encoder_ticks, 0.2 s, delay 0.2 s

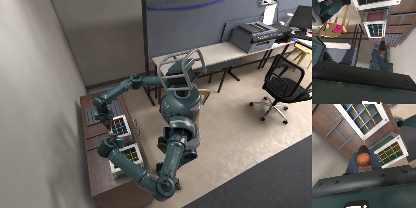R joints 101 -14 -88 45 98 -98 150, 507 108 1083, 0 -1 -100, -100 0 0, 29. L joints 109 78 -91 106 -43 82 -57, 389 258 1160, 1 -71 -71, 100 1 0, 46. Torso joints 419. Base. Camera 141 758 1975, 4 -69 -72, -100 -6 -1
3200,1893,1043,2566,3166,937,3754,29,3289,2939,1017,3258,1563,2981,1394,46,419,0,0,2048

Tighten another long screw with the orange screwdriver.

3197,1901,1059,2583,3148,933,3168,0,3289,2939,1017,3259,1562,2980,1393,46,420,0,0,2048
